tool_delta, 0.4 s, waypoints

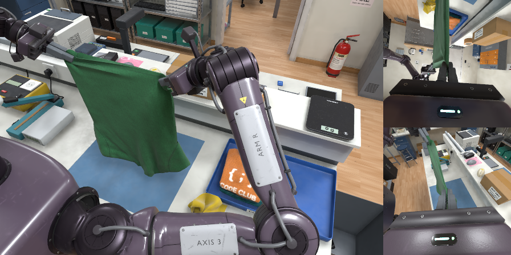R -73 410 573, -67 53 52, 61 0 79, 3. L -365 411 699, 87 47 -11, 12 0 99, 3. Base. Camera 975, -1 72 70, 100 1 0

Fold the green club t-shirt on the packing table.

R503507494502501498501 L497507494503500501502 B500500500
